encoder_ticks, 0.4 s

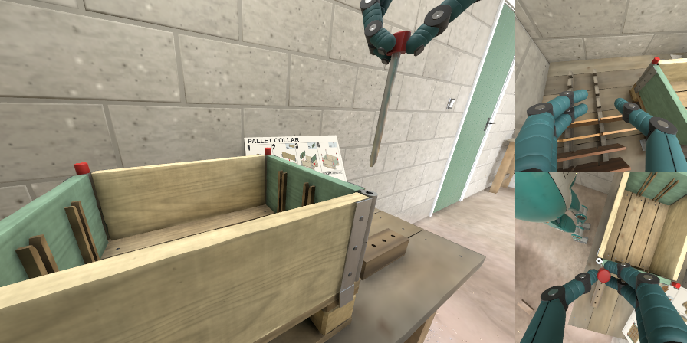R joints 64 104 -24 121 -48 96 -148, 293 -297 1161, -1 28 -96, 97 25 6, 6, tips 0 -11 145, 12 12 147, -12 12 146. L joints 101 103 -91 134 -115 43 -36, 477 287 1081, 71 -19 -68, -27 -96 -1, 38, tips 0 28 145, 12 -27 146, -12 -27 146. Torso joints 481. Base. Head -31 17. Camera 188 -49 1081, 81 -50 -30, -52 -85 0
2780,3234,1779,3425,1506,3135,368,6,0,-11,145,12,12,147,-12,12,146,3202,3217,1017,3568,745,2539,1634,38,0,28,145,12,-27,146,-12,-27,146,481,0,0,2048,1690,2245

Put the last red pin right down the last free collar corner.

2755,3239,1773,3448,1498,3107,344,0,0,4,138,12,-2,141,-12,0,141,3202,3217,1017,3568,744,2539,1634,37,0,27,145,12,-27,146,-12,-27,146,481,0,0,2048,1690,2245
